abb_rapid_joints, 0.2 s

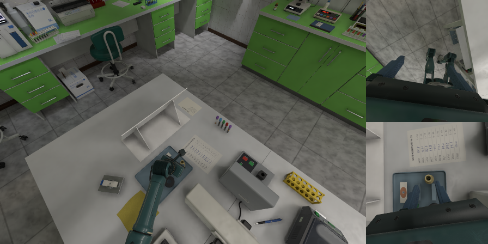R joints 108 72 -115 55 -94 61 25, 509 -701 88, 35 -32 -88, -65 -76 1, 40. L joints 138 56 -96 111 -51 111 -119, 326 243 313, 0 0 -100, 0 -100 0, 110. Torso joints 245. Base. Camera 257 -692 860, 55 -7 -84, -10 -99 1
T_ROB_R: MoveAbsJ [107.7,72.4,-114.8,55.0,-93.7,60.8,25.4], vmax, fine, tool0;
T_ROB_R: g_MoveTo 39.8;
T_ROB_L: MoveAbsJ [138.1,56.0,-95.8,110.6,-51.3,111.4,-119.2], vmax, fine, tool0;
T_ROB_L: g_MoveTo 110.0;
Set_torso [245.1];
Set_base [0.0,0.0,0.0];

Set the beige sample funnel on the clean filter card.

T_ROB_R: MoveAbsJ [106.3,70.8,-114.8,51.9,-94.0,59.3,28.6], vmax, fine, tool0;
Set_base [0.0,0.2,0.0];
